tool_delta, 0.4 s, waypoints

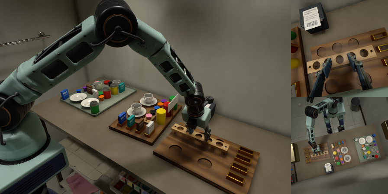R 230 565 676, 25 90 35, 80 0 -59, 61. Base. Camera 1424, -1 49 87, 100 1 0

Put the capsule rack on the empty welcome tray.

R492502509500500500496 B500500500
